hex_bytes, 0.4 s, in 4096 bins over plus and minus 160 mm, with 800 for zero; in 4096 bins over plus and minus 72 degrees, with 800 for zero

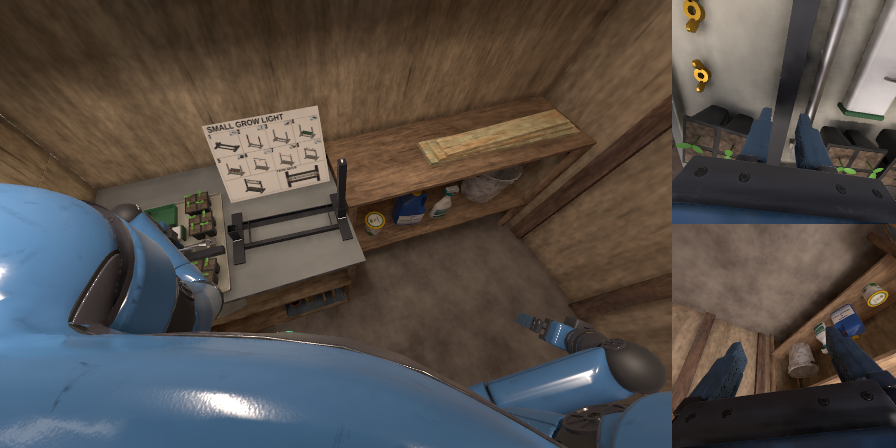R 517 673 99, 19 91 38, -90 0 44, 94. L -532 779 356, 5 100 2, -28 0 96, 30. Base. Camera 852, 0 86 51, 100 0 0

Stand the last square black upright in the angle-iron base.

8008008008008008000008087FC9D880D805800AE8800800800
